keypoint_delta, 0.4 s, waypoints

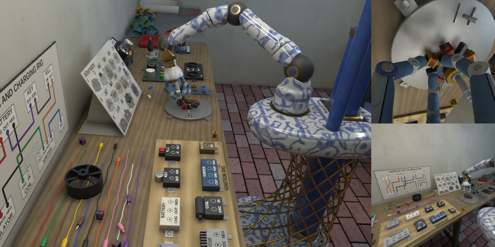R 5 684 1377, 27 96 -9, 91 -29 -31, 27, tips 0 -20 146, 20 11 147, -19 11 147. Base. Camera 743, 3 52 86, 100 -5 0

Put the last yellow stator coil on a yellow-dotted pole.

R513500495505499500497501503t500499501i499500500m500500500 B500500500
